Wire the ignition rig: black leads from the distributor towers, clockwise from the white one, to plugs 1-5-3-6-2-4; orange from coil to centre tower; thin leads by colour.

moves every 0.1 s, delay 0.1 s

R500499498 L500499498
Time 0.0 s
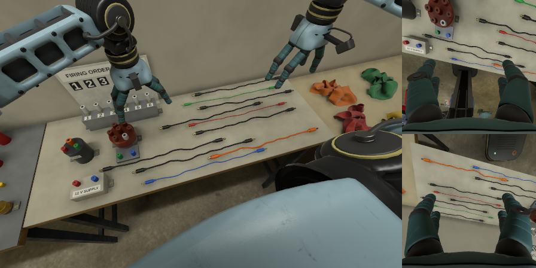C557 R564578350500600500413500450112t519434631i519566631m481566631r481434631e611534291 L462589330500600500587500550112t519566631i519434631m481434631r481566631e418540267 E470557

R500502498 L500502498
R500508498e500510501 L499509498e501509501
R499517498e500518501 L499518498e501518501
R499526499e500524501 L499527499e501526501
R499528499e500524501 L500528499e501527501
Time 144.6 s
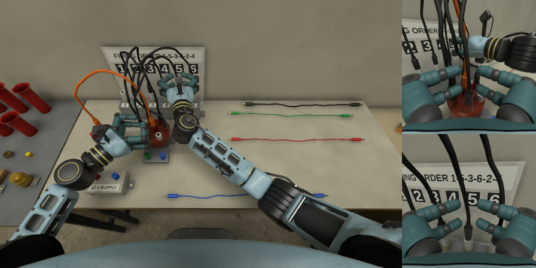C557 R481598372483499599599500517022t519481609i519519609m481519609r481480609e550608270 L459605328565500576576500435022t519519609i519481609m481481609r481519609e405602212 E500557

R505499479499499500500 L492500484500502501500
R507499466498496499500m500499500e520511483 L487503474499505502500
R511500459494492499500e532512481 L490507467497509503500
R515500457491488498500e542509484 L498513465495514505500
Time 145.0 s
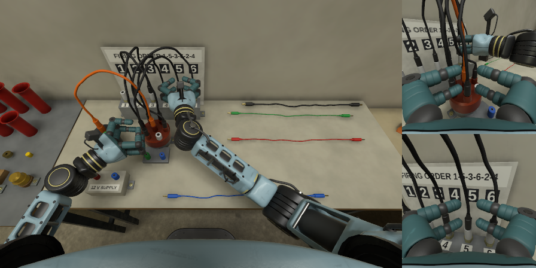C557 R482598364481501598598500519021t519481609i519519609m481519609r481481609e553611266 L456606323567501574574500433021t519519609i519482609m481481609r481519609e406601207 E500557

R520500465487485496500 L514515468494519506500
R526500476484485495500 L529516472495522507500e477488511
R532501487482486493500 L542513477496523506500e476492523
R537503495481488492500 L552508482496523506500
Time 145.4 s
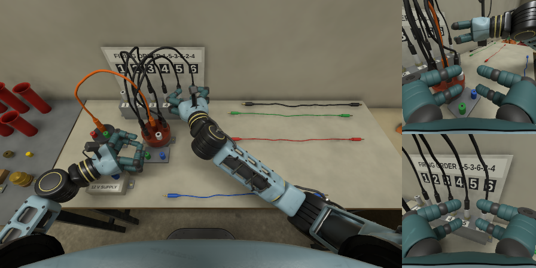C557 R489599353466517592594500535021t519481609i519519609m481518609r481481609e568612263 L461611312581510558558500419021t519519609i519482609m481481609r481519609e402596205 E500557

R540506500482489491500 L559500491496522507500
R542511503482490491500 L562490501495521510500
R542514505483491491500e544472513 L560481511495519512500
R541517506484492492500e539472511 L556473520495517515500e496504590
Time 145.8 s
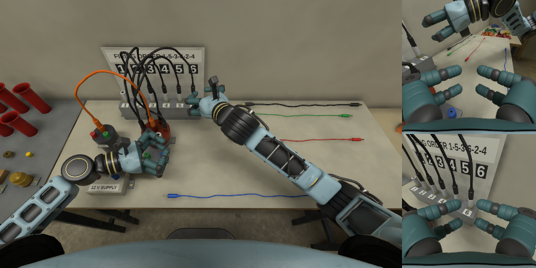C557 R502603353457540581588499547021t519481609i519519609m481518609r481481609e584606268 L481611309592520535536500407021t519519609i519482609m481481609r481519609e393595221 E500557

R540519506485492492500e536472507 L553470525496514516500
R542522503485491491500 L553468529496512518500
R545522499486490490500 L552471529496510520500
R548523493486488490500 L549475527497507522500
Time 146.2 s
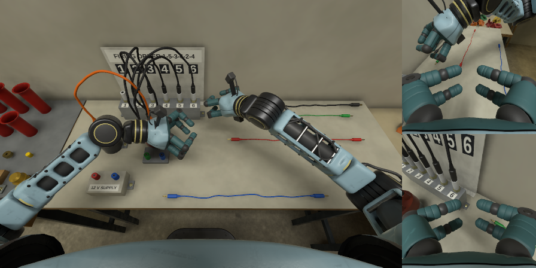C557 R516610354455558568583499555021t519481609i519519609m481518609r481481609e597596270 L500602317591538517519499402021t519519609i519482609m481481609r481519609e395598251 E500557

R550522488486486490500 L545483523497503523500
R551521482487484490500 L539491518497499523500
R550519478488482489500 L534497514497497523500
R550519476489482489500 L530502511496495523500
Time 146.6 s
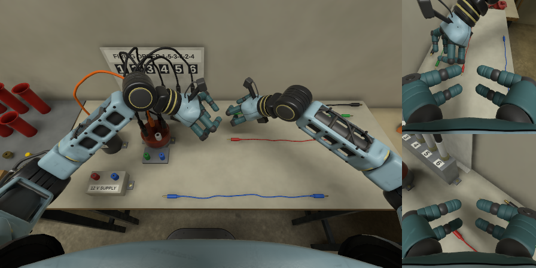C557 R532618349453572550573499568021t519481609i519519609m481518609r481481609e609587266 L514598325578562512515499401021t519519609i519482609m481481609r481519609e411595277 E500557

R549518478490482489500 L529506507496494522500
R547518481492483490500 L529511502496493521500
R541517486493485492500 L528513497497493518500
R534517490495488494500 L526515493498494514500
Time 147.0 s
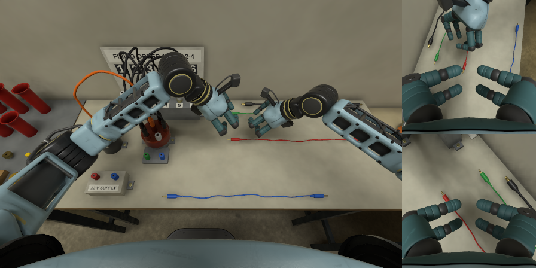C557 R549625342454583533557499582021t519481609i519519609m481518609r481481609e616579261 L524601327559580512522499402021t519519609i519482609m481481609r481519609e426588290 E500557

R525514493497491496500 L520513493499496509500
R516511494498493497500 L512510496499497505500
R508507495 L505505498
hold
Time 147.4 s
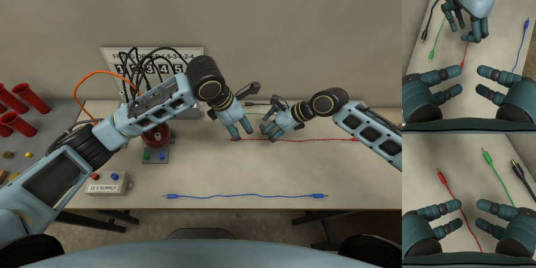C557 R558630340455586524548500588021t519481609i519519609m481518609r481481609e618576259 L530605326548586513527500404021t519519609i519482609m481481609r481519609e436586294 E500557

hold
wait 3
R498499499
R496499499 L498499499
hold
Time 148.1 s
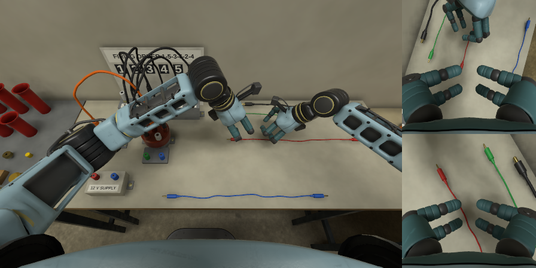C557 R558631339455586524547500588021t519481609i519519609m481518609r481481609e618576259 L531606326548586513527500404021t519519609i519482609m481481609r481519609e437586294 E500557

hold
hold
hold
B501498500
B505490500
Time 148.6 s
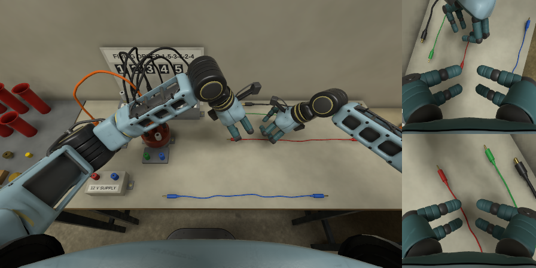C557 R558631339455586524547500588021t519481609i519519609m481518609r481481609e618577259 L530606326548586513527500404021t519519609i519482609m481481609r481519609e437586294 E500557

B511476500
R502501500 B518463500
B523453500
L505501501 B526447500
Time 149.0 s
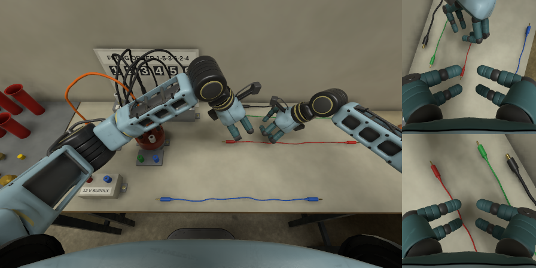C557 R559630340456586524547500588021t519481609i519519609m481518609r481481609e620577260 L531605327549586514527500404021t519519609i519482609m481481609r481519609e439586295 E500557

B527446500
B525450500
B521458499
B515468500
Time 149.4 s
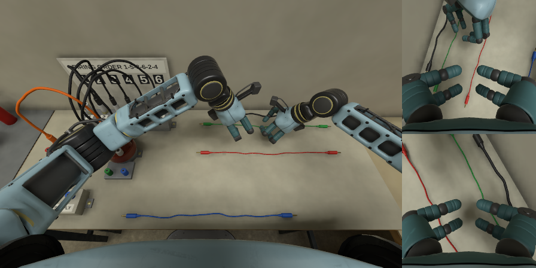C557 R557631339455586524547501588021t519481609i519519609m481518609r481481609e617577258 L530606326548587513527500404021t519519609i519482609m481481609r481519609e436586293 E500557

B509481500
hold
hold
hold
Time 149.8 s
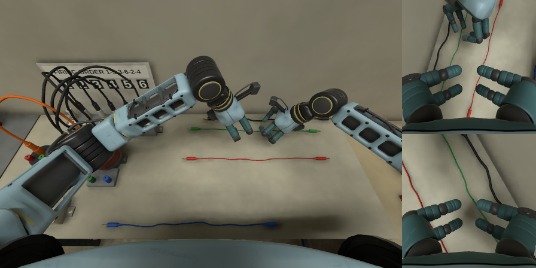C557 R557631339455586524547501588021t519481609i519519609m481518609r481481609e616576258 L529606326548587513527500404021t519519609i519482609m481481609r481519609e434586293 E500557

hold
R503501500500500500500
hold
R500499499
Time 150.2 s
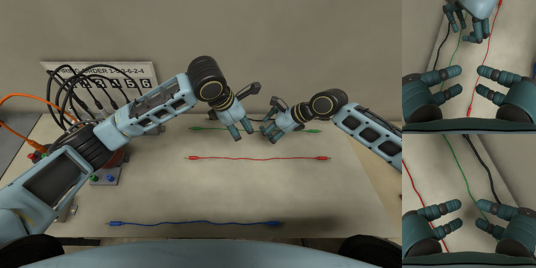C557 R558631339455586524547500588021t519481609i519519609m481518609r481481609e618577259 L530606326549586513527500404021t519519609i519482609m481481609r481519609e437586294 E500557

hold
hold
hold
hold
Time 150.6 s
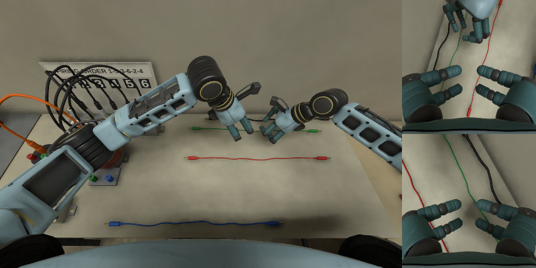C557 R558631339455586524547500588021t519481609i519519609m481518609r481481609e618577259 L530606326549586513527500404021t519519609i519482609m481481609r481519609e437586294 E500557

R503500500500499499500 L498501500500501501500
R507500501499497497500 L496503502500501503500
R516502504497494494500 L492509505499503506500
R526504507496492491500 L489515509498505509500
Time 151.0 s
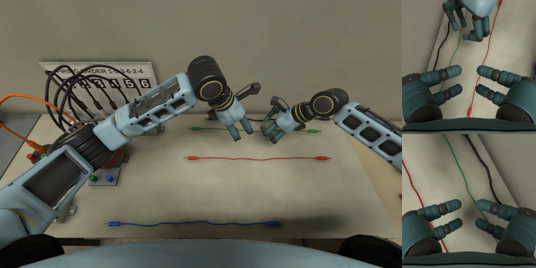C557 R559631340456587523546500589021t519481609i519519609m481518609r481481609e618576259 L530606326547587513527500404021t519519609i519482609m481481609r481519609e437586294 E500557

R535503507495489488500 L485520513497507512500
R540500506495488486500 L482523516497508514500
R542497503495487485500 L478525519497508515500
R543497501495486484500 L475526520497508516500
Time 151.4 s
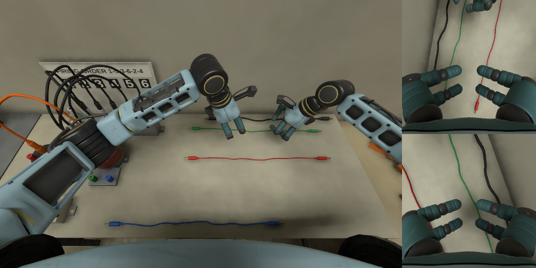C557 R570632342465593513535500594021t519481609i519519609m481518609r481481609e617576263 L525613331537593507520500402021t519519609i519482609m481481609r481519609e438583295 E500557

R544498501496486484500 L472529522498508517500
R543499501496486483500 L471530523499509517500
R540500502497487484500 L471531522499509516500
R534500501498488485500 L474528521500508514500
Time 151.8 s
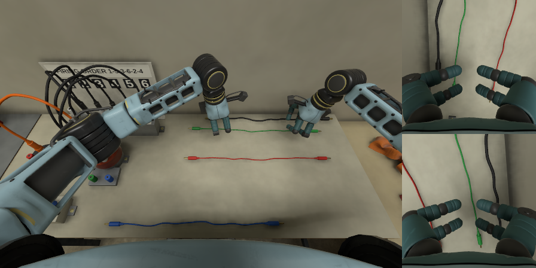C557 R586632343480598504519500598021t519481609i519519609m481518609r481481609e616574266 L516623338518598501510500400021t519519609i519482609m481481609r481519609e442580297 E500557

R528501501499490487500 L479523518500507511500
R522502501499492489500 L484517514501506509500
R516503501500494492500 L490511509501504506500
R511503501500496495500 L493507506501503504500
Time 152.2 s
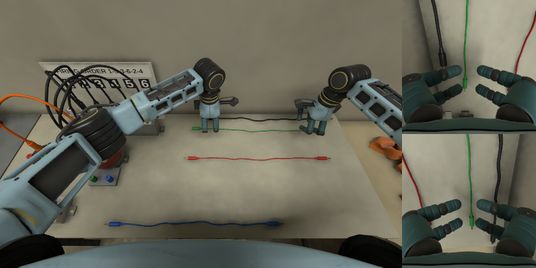C557 R597633343496600500507500600021t519481609i519519609m481518609r481481609e615573268 L508632345504600499500499400021t519519609i519482609m481481609r481519609e445578298 E500557

hold
hold
hold
hold
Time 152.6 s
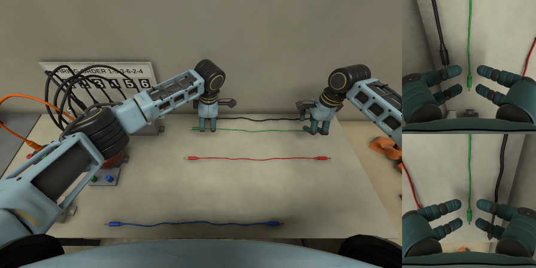C557 R600634344500600500503500600021t519481609i519519609m481518609r481481609e615573268 L507634347500600500498500400021t519519609i519482609m481481609r481519609e447577298 E500557

R500505499t500501499i500498499m500498499r500502499 L498504497t500504500i500496500m500496500r500504500
R500511499t500504498i500493497m500494497r500507497 L498510495500500501500
R501518499t500502499i500497499m500498499r500503499 L497518493t500503500r500503500
R501522499500500499500t500505497i500493496m500493496r500507496 L497522492i500498500
R501522499t500501500i500499500m500499500r500501500 L497523493
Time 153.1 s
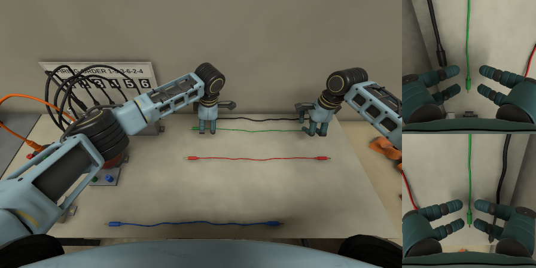C557 R600637344500600500503500600014t519484608i519515607m481515607r481485607e614574268 L507636346500600500498500400028t519523609i519478609m481478609r481522609e447579298 E500557

R499519499t500504498i500494497m500494497r500506497 L498519496
R499514499t500499502i500503503m500503503r500497503 L498514498
R499509499t500499502r500497503 L499509499
hold
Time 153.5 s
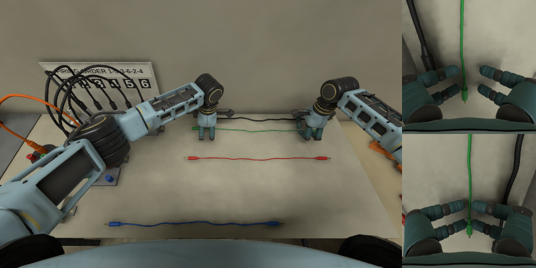C557 R601644344500600500503500600008t519487607i519511606m481511606r481489606e613576269 L506644344499600500498500400029t519523609i519478609m481477609r481523609e447581296 E500557

hold
R499500499t500499501
Ri500501501
hold
Rt500504501i500496501m500496501r500504501 Lt500495500i500505500m500505500r500495500
hold
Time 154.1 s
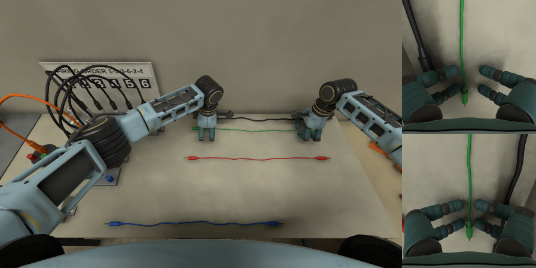C557 R601645344500600500503500600013t519486608i519514608m481515608r481486608e613577269 L506645345500600500498500400029t519522609i519477609m481477609r481523609e447582296 E500557

Rt500504500i500496500m500495500r500505500 L499501499t500495500i500505500m500505500r500495500
Rt500505500i500495500m500495500r500505500 Lt500495500i500505500m500505500r500495500
Rt500505500i500495500m500495500r500505500 Lt500495500i500505500m500505500r500495500
Rm500495500r500505500 Lt500495500i500505500m500505500r500495500
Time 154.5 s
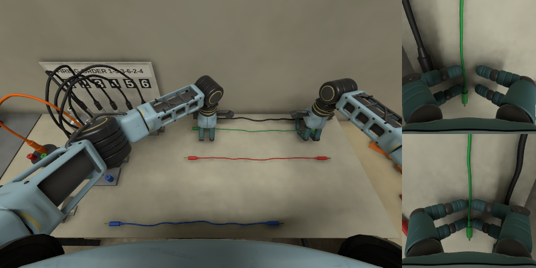C557 R601645344500600500503500600003t519490609i519510609m481510609r481491609e613577269 L506645345500600500498500400017t519517609i519483609m481483609r481517609e447582296 E500557

Rt500505500i500496500m500495500r500505500 Lt500495500i500504500m500505500r500495500
Rt500505500i500495500m500495500r500505500 Lt500496500i500504500m500505500r500495500
Rt500505500m500495500r500505500 Lt500496501i500504501m500505501r500495501
Rt500500499i500499499m500494499r500506499 Lt500496501i500504501m500504501r500496501
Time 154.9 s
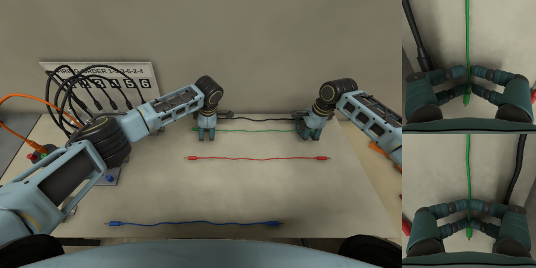C557 R601645344500600500503500600000t519494610i519508610m481507610r481494610e613577269 L506645345500600500498500400006t519510608i519488608m481489609r481511609e448582296 E500557

Rt500501498i500498498m500495498r500504498 Lt500496500i500504500m500499500r500500501
Rt500505496i500494495m500494495r500506495 Lt500495500i500505500m500499500r500501500
Rt500508494i500490492m500490491r500510491 Lt500495500i500505500
Rt500509493i500487490m500487489r500513489 Lt500495500i500505500
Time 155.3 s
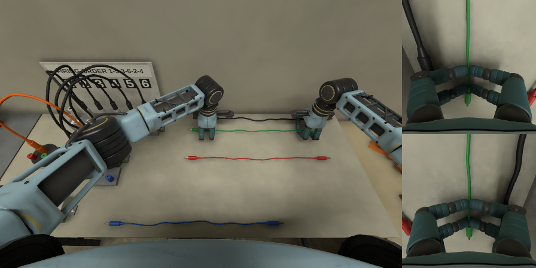C557 R601645344501600500503500600000t519494610i519508610m481506611r481494611e613577270 L506645345500600500498500400000t519506609i519492609m481490609r481509609e448582296 E500557

Rm500488490 Lt500497497i500504496m500505497r500495497
Lt500494495i500509493m500509494r500490494
Lt500492492i500513489m500512491r500487491
Lt500494495i500510493m500508495r500492495
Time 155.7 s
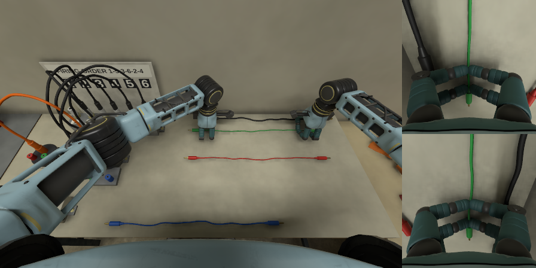C557 R601645344501600500503500600000t519495609i519507609m481506609r481495609e613577270 L506645345500600500498500400000t519505609i519492609m481491608r481508608e448582296 E500557

Lt500496497i500506496m500504498r500496498
Lt500497498i500505497m500503499r500498499
hold
hold
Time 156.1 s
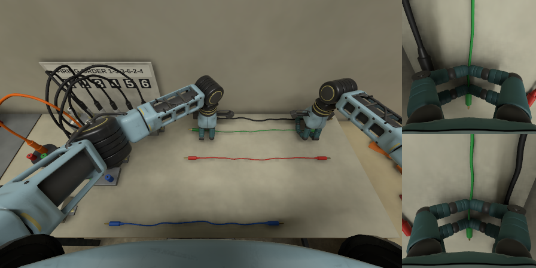C557 R601645344501600500503500600000t519495609i519507609m481506609r481495609e613577269 L506645345499600500498500400000t519505609i519493609m481492608r481507608e448582296 E500557

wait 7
Lt500498499i500503498m500502499r500498499
Lt500504499i500498499m500497500r500503500
Lt500511500i500491500m500492501r500509501
Lt500513500i500489500m500490501r500511501
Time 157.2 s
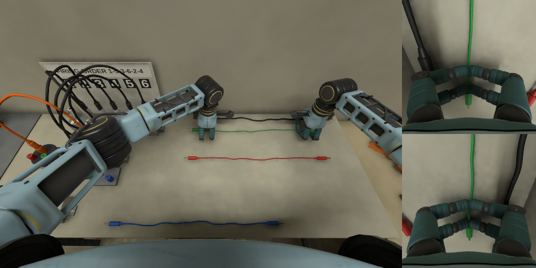C557 R601645344501600500503500600000t519495609i519507609m481506609r481495609e613577269 L506645345499600500498500400000t519507609i519491609m481491608r481508608e448582296 E500557

Lt500511500i500489500m500491501r500510501
Lt500508500i500491500
Lt500506500m500496500r500505500
Li500496501
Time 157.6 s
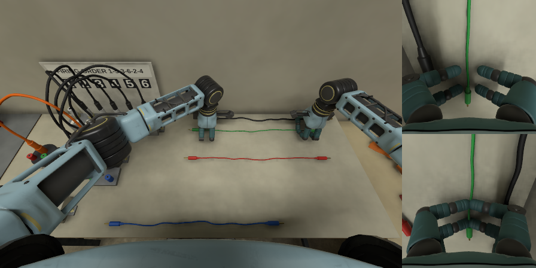C557 R601645344501600500503500600000t519495609i519507609m481506609r481495609e613577269 L506645345500600500498500400024t519520608i519480608m481482609r481518609e448582296 E500557

Lt500502500i500499500m500499500r500501500
Lt500496499i500506498m500506498r500494498
L499499499t500492497i500511495m500511495r500489495
L499497499t500491496i500512494m500512493r500488493
L499491499t500493497i500509495m500508495r500492495
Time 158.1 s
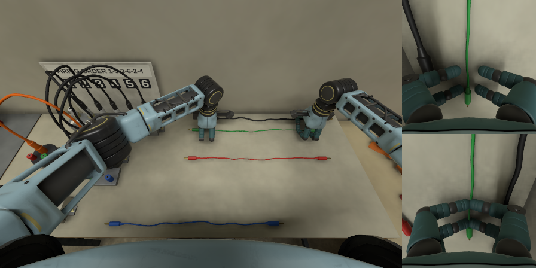C557 R601645344501600500503500600000t519495609i519507609m481506609r481495609e613577269 L506645345500600500498500400019t519519607i519483607m481485607r481515607e448582296 E500557

L499485499t500503502i500494504m500492504r500507504
L499479500t500504503m500490506
L499474500e496488506
L499475499
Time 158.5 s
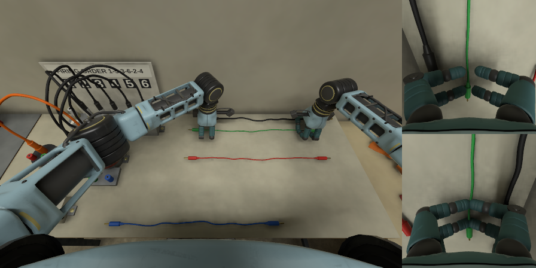C557 R601645344501600500503500600000t519495609i519507609m481506609r481495609e613577269 L506641345500600500498500400015t519517608i519485607m481486607r481514607e446581297 E500557

L499481499r500502501
L499488499
hold
L500497499
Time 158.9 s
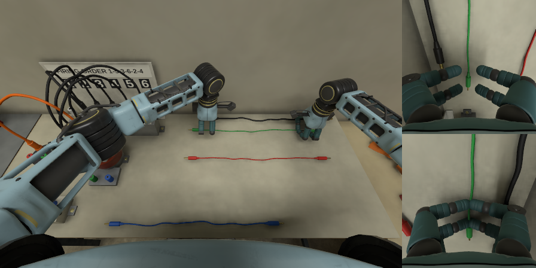C557 R601645344501600500503500600000t519495609i519507609m481506609r481495609e613577269 L506634345500600500498500400020t519518609i519482609m481482609r481518609e445578298 E500557

hold
hold
hold
L499505500500501500500t500499500i500501500m500501500r500499500
L499511500t500496498i500505498m500505498r500495498
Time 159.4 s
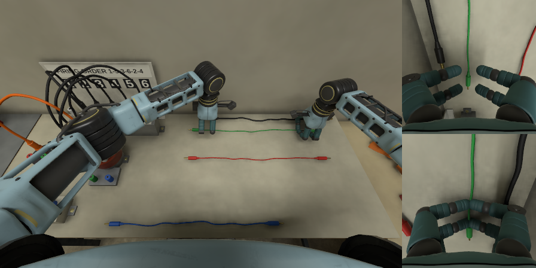C557 R601645344501600500503500600000t519495609i519507609m481506609r481495609e613577269 L506633345500600500498500400020t519518609i519482609m481482609r481518609e445578298 E500557

L499519500500502499500t500499499i500501499m500502499r500498499
L499523500t500496498i500505497m500506497r500494497
L499523499t500499500i500501500m500501500r500499500
L499520499t500497499i500505498m500505498r500495498
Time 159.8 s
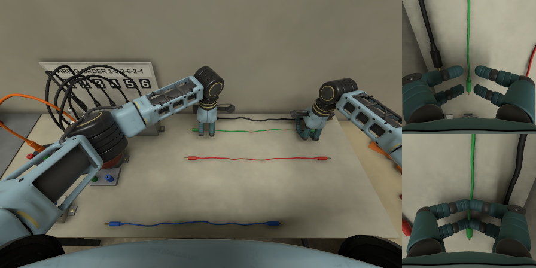C557 R601645344501600500503500600000t519495609i519507609m481506609r481495609e613577269 L506639345500600500496500400015t519516608i519484607m481485607r481515607e446579297 E500557

L499514499t500500501i500500501m500501501r500500501
L499509499t500501501i500499502m500498502r500502502
L499504499
Lt500501501
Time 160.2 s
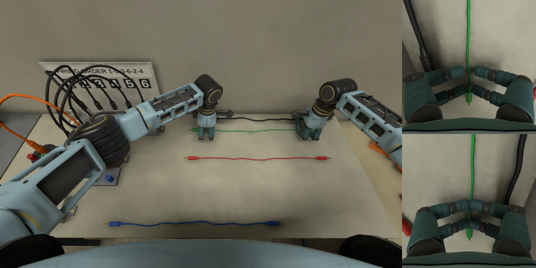C557 R601645344501600500503500600000t519495609i519507609m481506609r481495609e613577269 L506645345500600500496500400012t519514608i519486607m481487607r481513607e447581296 E500557

hold
hold
Lt500495500i500504500m500504500r500496500
L499501500
Lt500495500i500505500m500505500r500495500
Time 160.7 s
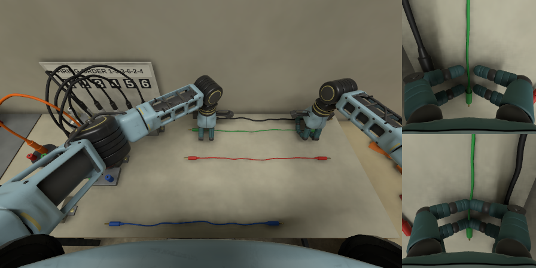C557 R601645344501600500503500600000t519495609i519507609m481506609r481495609e613577269 L506645345500600500496500400010t519513609i519487609m481487609r481513609e447582296 E500557

Lt500495501i500504501m500504501r500496501
Lt500496501i500504501m500504501r500496501
Lt500495501i500505501m500500501r500501501
L499501499t500495500i500505500m500499500r500501500
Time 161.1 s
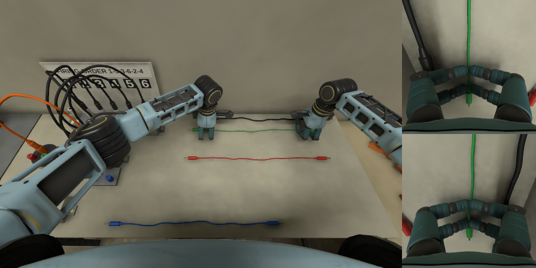C557 R601645344501600500503500600000t519495609i519507609m481506609r481495609e613577269 L506645345500600500496500400000t519507609i519491609m481491609r481509609e447582296 E500557

Lt500494500i500506500
Lt500498498i500503498m500503498r500497498
Lt500496495i500508494m500508495r500492495
Lt500493493i500512491m500512493r500489493
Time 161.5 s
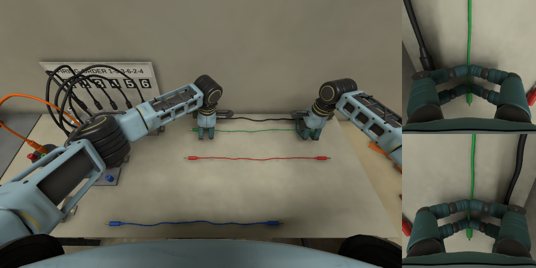C557 R601645344501600500503500600000t519495609i519507609m481506609r481495609e613577270 L506645345501600500496500400000t519505610i519492610m481491609r481510609e447581296 E500557

Lt500495496i500508494m500507496r500493496
Lt500496498i500505497m500503499r500497499
hold
hold
